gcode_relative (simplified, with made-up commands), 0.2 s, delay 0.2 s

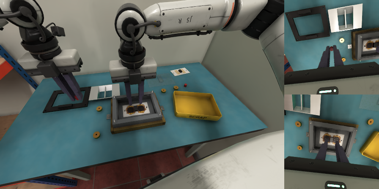R 405 -100 84, 0 0 -100, -18 -98 0, 28. L 483 104 108, 0 0 -100, -18 -98 0, 13. Base. Camera 144 -28 407, 64 -24 -73, -36 -93 0

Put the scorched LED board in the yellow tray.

T1 G91 G1 X0.3 Y1.1 Z-14.4 A-0.5 B0.2 C0.0 S28.0
T2 G91 G1 X-0.2 Y-0.1 Z0.5 A0.0 B0.0 C0.0 S0.0
